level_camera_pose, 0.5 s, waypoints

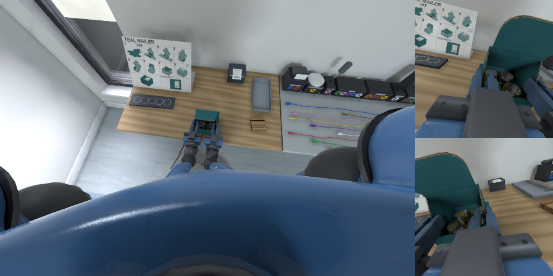R 47 786 388, 14 4 99, 99 2 -14, 14. L -69 785 404, 12 4 99, 99 -2 -12, 14. Base. Camera 1667, 0 93 37, 100 0 0
R512696347514504599599502486014 L483696351512504599599498488014 B500500500

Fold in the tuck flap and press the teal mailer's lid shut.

R516694336525529593590529467014 L482694344512509599599498488014
